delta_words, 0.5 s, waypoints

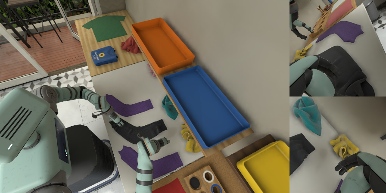R 96 815 156, 0 100 0, 92 0 40, 52, tips 13 7 104, 18 72 105, 3 72 105. L -174 872 303, -1 100 1, -84 -1 54, 45, tips 13 -10 105, 18 -67 105, 3 -68 105. Base. Camera 1696, 1 86 51, 100 -1 0

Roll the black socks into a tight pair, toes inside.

R right 0 tipaway 0 close 1i500499500m500499500 L right 12 down 21 near 8 tipaway 0 close 5t501498500i500502500m500503499 B500500500
